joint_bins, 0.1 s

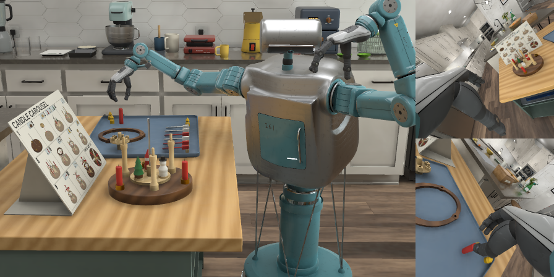R joints 142 114 -84 73 79 -88 -25, 285 -753 126, 1 0 -100, 94 -35 1, 33, tips 15 23 124, 24 71 125, 6 71 126. L joints 112 60 -18 111 98 -114 27, 421 316 381, 23 -11 -97, -87 42 -26, 96, tips 15 12 123, 21 -106 124, 4 -106 125. Torso joints 145. Base. Camera 1701 994 626, -72 -63 -30, -66 75 0

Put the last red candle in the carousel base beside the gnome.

128 129 125 126 129 131 125 89 128 128 128 128 128 128 128 128 128 128 128 128 128 128 128 128 255 128 128 128 128 128 128 128 128 128 128 128 128 128
